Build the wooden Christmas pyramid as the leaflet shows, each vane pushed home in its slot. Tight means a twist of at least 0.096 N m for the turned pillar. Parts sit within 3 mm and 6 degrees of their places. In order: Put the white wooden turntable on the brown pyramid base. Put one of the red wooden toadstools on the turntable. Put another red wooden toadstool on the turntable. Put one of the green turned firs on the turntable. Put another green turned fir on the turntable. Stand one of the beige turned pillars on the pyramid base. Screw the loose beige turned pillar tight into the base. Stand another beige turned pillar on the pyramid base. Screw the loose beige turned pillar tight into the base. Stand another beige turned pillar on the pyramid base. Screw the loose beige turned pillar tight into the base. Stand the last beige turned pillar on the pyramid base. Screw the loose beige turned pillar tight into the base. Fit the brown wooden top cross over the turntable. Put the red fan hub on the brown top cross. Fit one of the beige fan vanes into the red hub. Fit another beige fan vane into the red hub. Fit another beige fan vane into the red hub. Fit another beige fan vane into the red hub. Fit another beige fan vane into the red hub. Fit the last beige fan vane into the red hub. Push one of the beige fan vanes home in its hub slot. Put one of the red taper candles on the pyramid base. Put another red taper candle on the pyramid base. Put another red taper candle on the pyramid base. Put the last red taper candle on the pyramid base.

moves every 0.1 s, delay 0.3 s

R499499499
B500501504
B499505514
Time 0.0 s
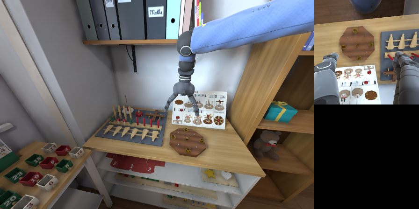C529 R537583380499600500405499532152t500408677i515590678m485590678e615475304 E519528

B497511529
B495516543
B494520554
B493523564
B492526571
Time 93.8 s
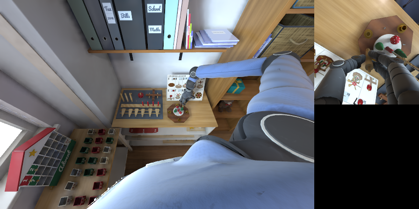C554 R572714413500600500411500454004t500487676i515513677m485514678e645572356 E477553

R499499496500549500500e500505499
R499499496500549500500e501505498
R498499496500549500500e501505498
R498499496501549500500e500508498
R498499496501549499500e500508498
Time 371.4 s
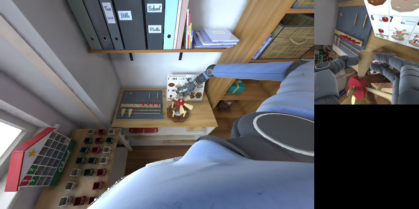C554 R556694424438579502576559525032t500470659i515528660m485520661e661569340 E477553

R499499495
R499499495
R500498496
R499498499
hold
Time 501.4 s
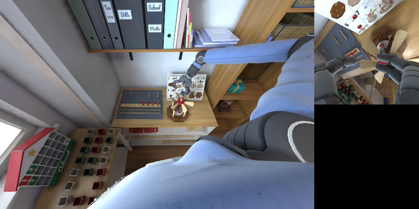C554 R550678418471596506571526435049t500463659i515534660m485535660e652550352 E477553

R489496487492530491500
R489497486493530490500
R489497486493531490500
R488498485494531490500
R488499484495530489500e469499522
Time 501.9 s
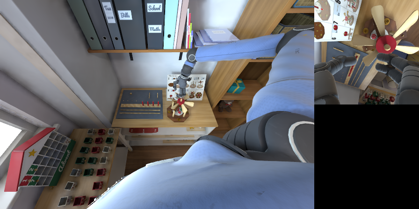C554 R546678412486599501527505404049t500463659i515534660m485535660e642549360 E477553

R489500484495530489500e467499522
R489500485495530488500e466502521
R489502485496531488500e466496521
R491504485497531488500e465493519
R491500487498530489500e466490517
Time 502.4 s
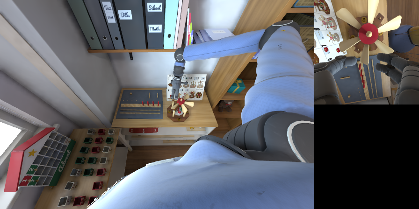C554 R541678404502600493471494404049t500463659i515534660m485535660e628549371 E477553

R493503487499530488500e467492516
R493503489499530488500e470495514
R494505490500530488500e473501512
R495504491501530488500e473496511
R496504492501530488500e474497510
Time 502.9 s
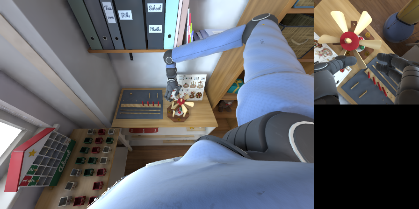C554 R537679397516597483424501435049t500463659i515534660m485535660e611544380 E477553

R496506492502530487500e476505509
R496505492502529487500e477504508
R498507491503529486500e474500508
R499507492503528485500e474505508
R499507493504526484500e471502509
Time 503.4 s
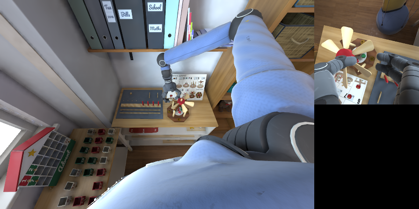C554 R535682393525593472404521484049t500463659i515534660m485535660e598543386 E477553

R500509492504524484500e469503508
R501510492504521485500e474506507
R502508493504517487500
R502506495504512488500
R503508494503508490500e478509504
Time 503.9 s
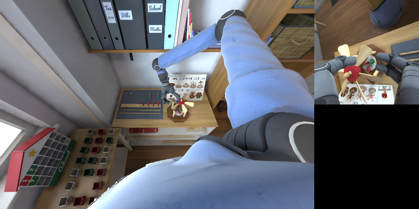C554 R535687389534587463417546532049t500463659i515534660m485535660e583543390 E477553

R503507495501505494500e482500504
R502505495e488498502
R502502496e494498501
hold
hold
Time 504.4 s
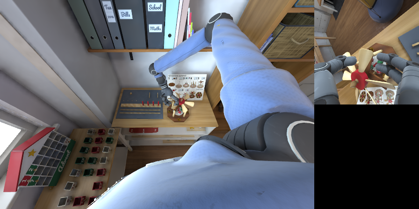C554 R536691386541581459436558551049t500463659i515534660m485535660e574546392 E477553

hold
R501501498500500502500
R502504496499500503500
R503505495
R503504496499500501500
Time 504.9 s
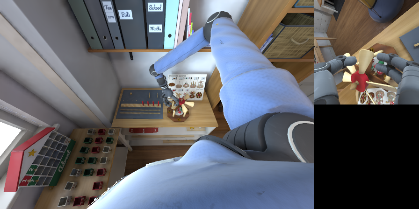C554 R537692386541581459436558551049t500463659i515534660m485535660e573545392 E477553

R502503496
R502503496
hold
R500500498
Rt500504500i500496500m500496500
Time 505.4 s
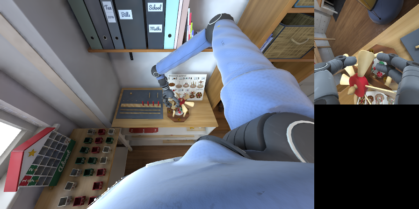C554 R539695384539582458435557550049t500463659i515534660m485535660e576547391 E477553

Rt500505500i500495500m500495500
Ri500495500m500495500
Rt500505500i500495500m500495500
Rt500505500i500495500m500495500
Rt500505500i500495500m500495500
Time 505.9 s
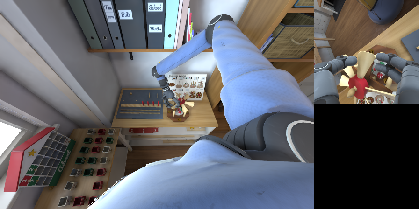C554 R539696384539582458435557550043t500466659i515531660m485532660e576548391 E477553

Rt500499500i500499500m500495500
Rt500499499m500495500
Rm500495500
Ri500500499m500495500
Rt500502499i500499499m500500499
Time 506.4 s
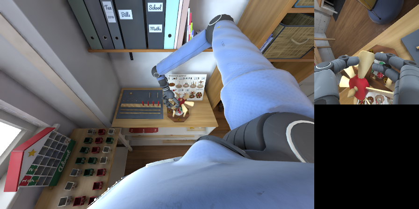C554 R539696384539582458435557550034t500470660i515529661m485525660e576548391 E477553

Rt500506498i500496498m500498498
Rt500507497i500495498m500497498
Rt500508497i500494498m500496498
Ri500493498m500495498
Rt500509497i500492498m500494498
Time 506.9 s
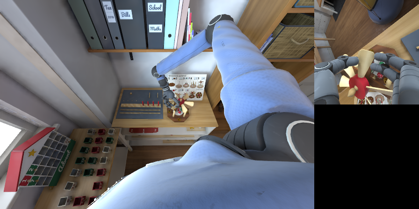C554 R539696384539582458435557550033t500469659i515528660m485521660e576548391 E477553

Ri500492497
Rt500509496
hold
Rt500510496i500491497
hold
Rm500493497
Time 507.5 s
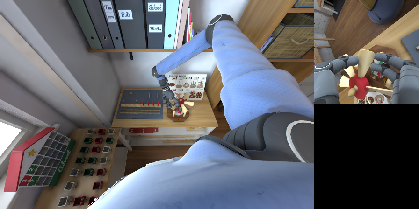C554 R539696384539582458435557550033t500470659i515528661m485521660e576548391 E477553

Rt500510495i500491496
Ri500490496
R498498498
R497498496t500511495
R496499495
R496499495
R495498495m500492497
R495498495
R496499495
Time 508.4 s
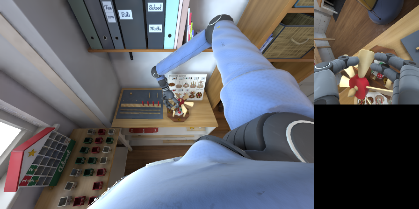C554 R538696383539582458435557550032t500470659i515528661m485521660e576548391 E477553

R496499494
R495499494
R495499494
R496499495
R496499496
